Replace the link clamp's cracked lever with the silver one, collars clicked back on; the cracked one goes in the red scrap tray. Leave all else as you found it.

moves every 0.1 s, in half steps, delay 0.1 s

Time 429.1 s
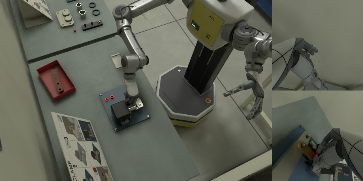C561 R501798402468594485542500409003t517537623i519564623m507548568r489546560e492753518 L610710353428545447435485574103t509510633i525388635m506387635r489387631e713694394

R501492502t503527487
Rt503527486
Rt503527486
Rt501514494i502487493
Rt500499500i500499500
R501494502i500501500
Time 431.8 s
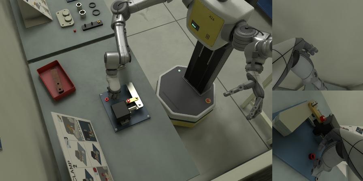C561 R476811416468594485542500409016t516528622i518574624m506547580r489544571e489756532 L610710353428545447435485574103t509510633i525388635m506387635r489387631e713694394

R501520504t500501500i500498500
R501512504t500505500i500495500
R501506502
Rt501505500i501495500
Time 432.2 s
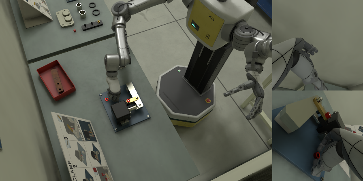C561 R476816416468594485542500409014t516529622i518572624m506547580r489544571e490759532 L610710353428545447435485574103t509510633i525388635m506387635r489387631e713694394

Rt501504500i501495500
Rt501504500
Rt501504500i500495500
Rt499500500i500499500
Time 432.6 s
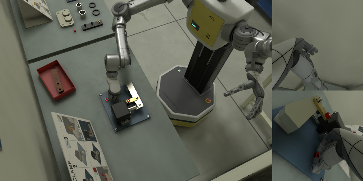C561 R477816415468594485542500409007t517535622i519568624m506546580r489544571e490759532 L610710353428545447435485574103t509510633i525388635m506387635r489387631e713694394

Rt500506498i501493497m500501499r500500499
Rt501514495i502486493m501500497r500500497
R499498504t502519493i504482491m501500496
R501482504t501517493i503483492r500500497e496486499
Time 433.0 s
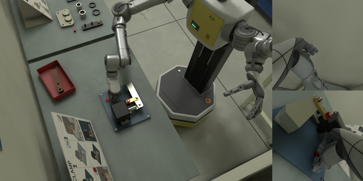C561 R476816416468594485542500409003t517537622i519566622m507547577r489544569e490759532 L610710353428545447435485574103t509510633i525388635m506387635r489387631e713694394

R501462504t501515494i502485493m500500497r500500497e491474499
R501438502t500510497i499491497m500500497r500500497e489464499
R505420503t500507498i501493498m500500497r500501497e487456500
R520412497t500508497i501492497m500500497r500501497
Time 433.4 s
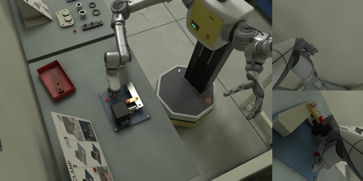C561 R477805416468593485542500409003t517537622i518566623m507547573r489544565e487752533 L610710353428545447435485574103t509510633i525388635m506387635r489387631e713694394

R542418492t500507498m500500497r500501497
R569442485501500497500t501509497i502490496m500500497r500501497
R589468482t500511496i502488494m500501497
R599488479501500497500t501513495i503486493r500501498
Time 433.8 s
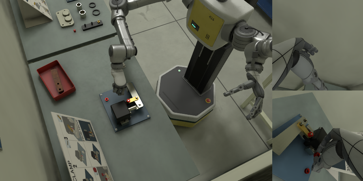C561 R487793413469594485542500409003t517537622i518566623m507547570r489545562e486747531 L610710354428545447435485574103t509510633i525388635m506387635r489387631e713694394

R600494479501500497500t501515494i503485492m500501499r500501499
R595500481501500497500t501517494i503484492m500501499
R585506484501500497500t502518493i503483492
R556516491t501518493
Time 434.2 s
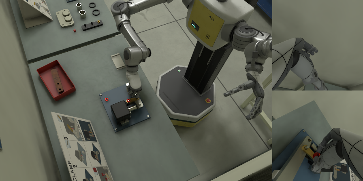C561 R507792409470594486541500409004t517537622i519565623m507548568r489546560e489750524 L610710353428545447435485574103t509510633i525388635m506387635r489387631e713694394

R528524497t501518493
R507518502499500498500t501513495i500488494
Rt500507497i498493497
Rt500507497i499493497
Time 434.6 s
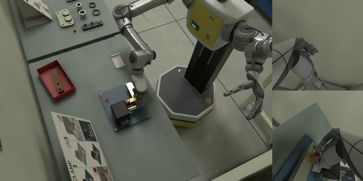C561 R513796408471595487541500409004t517537622i519565623m507549568r489546560e491754521 L610710353428545447435485574103t509510633i525388635m506387635r489387631e713694394

Rt500508498
Rt500508498
R503506501
R503514501
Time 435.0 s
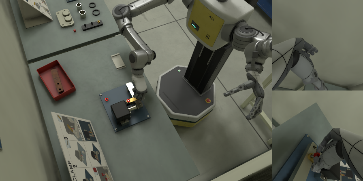C561 R513797408471595487541500409005t517536622i518566623m507549568r489546560e491755521 L610710353428545447435485574103t509510633i525388635m506387635r489387631e713694394

R501518502
R501516502
R501510504
hold
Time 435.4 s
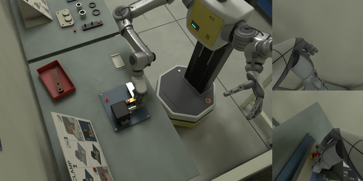C561 R513800407471595487541500409005t517536622i518566623m507549568r489546560e492757521 L610710353428545447435485574103t509510633i525388635m506387635r489387631e713694394

hold
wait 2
Rt500506498i501495498
R501496502t500502499i500498499
Rt500499500i500501500
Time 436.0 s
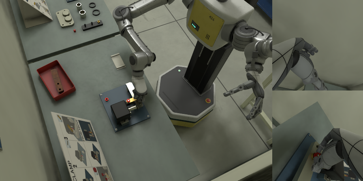C561 R513800408471595487541500409005t517536622i518566623m507549568r489546560e492757521 L610710353428545447435485574103t509510633i525388635m506387635r489387631e713694394

hold
Rt500499500
Rt500499500i500501500
R499492503t500498500i500502500
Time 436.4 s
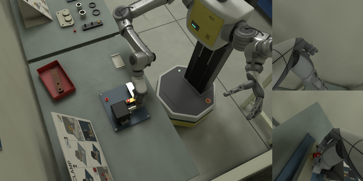C561 R513800407471595487541500409008t517534622i518567623m507549568r489546560e492757521 L610710353428545447435485574103t509510633i525388635m506387635r489387631e713694394

R497486503t500498500
R497486503m500499502r500499502
Rm500499506r500499505
R501498502m500498508r500499506
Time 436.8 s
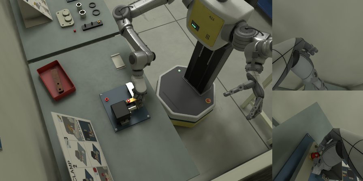C561 R512798408471595487541500409010t517532622i518569623m507548568r489546561e491756521 L610710353428545447435485574103t509510633i525388635m506387635r489387631e713694394

Rt500501500i500499500m499499510r500498509
Rt501505500i500496500
hold
Rt501505500i501495500
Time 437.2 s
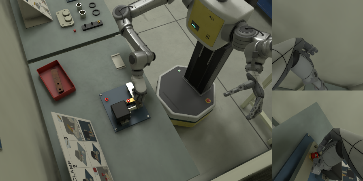C561 R512798407471595487541500409008t517534622i518568624m507546579r489543570e491756521 L610710353428545447435485574103t509510633i525388635m506387635r489387631e713694394

Rt501505500i501495500m500501501
Rt501505500
Rt501509497i501491496m500501499r500500499
Rt502519492i503482490m500500497r500500497
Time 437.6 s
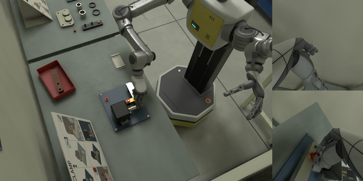C561 R512798407471595487541500409002t517538623i519565624m506547580r489543571e491756521 L610710354428545447435485574103t509510633i525388635m506387635r489387631e713694394

Rt502521490i504480488m500500496
R501506502t503524489i505478487r500500497
R501514502t503525488i505477486m500500497r500500497
R501520504t503526488m500500497r500500497
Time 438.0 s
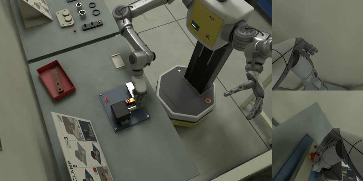C561 R512798407471595486541500409002t517538623i518564624m507547576r489543568e492756521 L610710354428545447435485574103t509510633i525388635m506387635r489387631e713694394

R501524504t503527488i505476486m500500497r500500497
R501526504t503527487i505475485m500500497r500501497
R499522504t503528487m500500497r500501497
R499514504t503529487m500500497r500501497
